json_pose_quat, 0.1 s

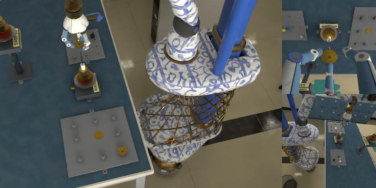R 509 15 1089, 1 0 -100, 48 87 1, 34, tips 0 -24 147, 23 13 146, -21 13 146. Base. Camera 525 939 2028, -17 -55 -82, -97 25 3
{"arm": {"position": [0.509, 0.015, 1.089], "rotation": [0.003, 0.250, 0.968, 0.003], "gripper": 0.034, "thumb": [0.000, -0.024, 0.147], "index": [0.023, 0.013, 0.146], "middle": [-0.021, 0.013, 0.146]}, "base": [0.000, 0.000, 0.000]}

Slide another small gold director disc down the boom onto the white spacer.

{"arm": {"position": [0.510, 0.015, 1.069], "gripper": 0.019, "thumb": [0.000, -0.022, 0.146], "index": [0.018, 0.010, 0.144], "middle": [-0.017, 0.011, 0.145]}}
